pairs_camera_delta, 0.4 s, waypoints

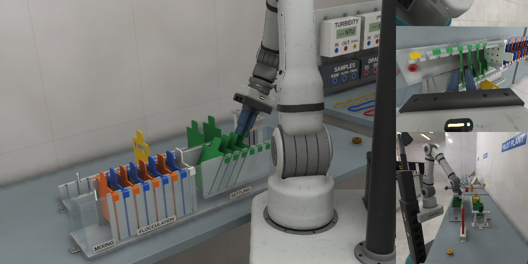R 124 -1 1289, -36 93 5, -76 -26 -60, 14. Base. Camera 1422, -7 -94 -35

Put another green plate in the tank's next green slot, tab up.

position x=-12 y=-51 z=+26 rotation rx=+3.2 ry=+1.5 rz=-4.4 grip=+3 | base forward=+0 left=+0 turn_left=+0.0
